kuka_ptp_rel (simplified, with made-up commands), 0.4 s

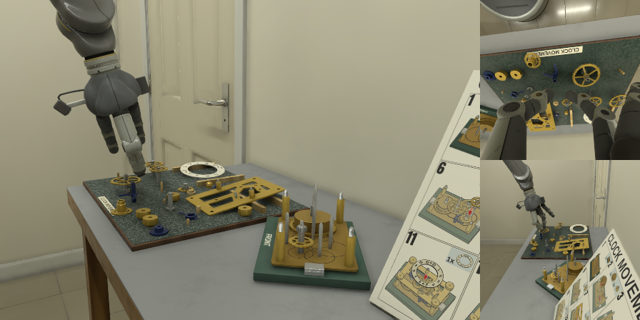R joints -76 40 -33 120 26 20 -67, 440 331 88, 26 -1 -97, 11 99 2, 20, tips 0 -23 176, 30 124 158, 0 21 178, -30 124 157. Torso joints 877. Base. Camera 267 -438 267, 45 86 -22, 89 -46 1

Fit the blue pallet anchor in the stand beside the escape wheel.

PTP_REL {A1 11.78, A2 -1.29, A3 7.38, A4 -3.44, A5 -1.50, A6 11.06, A7 -9.51}
